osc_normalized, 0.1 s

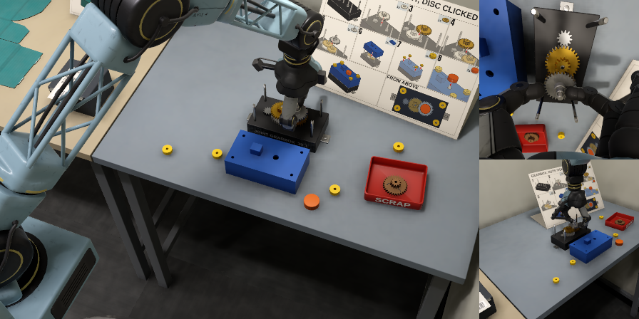R 713 -333 77, 0 0 -100, 100 4 0, 31, tips 0 -34 158, 30 119 161, 0 19 156, -30 114 166. Base. Camera -259 -683 1291, 52 28 -80, 39 -92 -6

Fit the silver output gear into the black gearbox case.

[-0.001, 0.002, 0.029, 0.000, 0.000, 0.000, 0.53, 0.000, -0.019, 0.011, 0.000, 0.032, -0.024, 0.000, 0.062, 0.029, 0.000, 0.041, -0.033, 0.000, 0.000, 0.000]
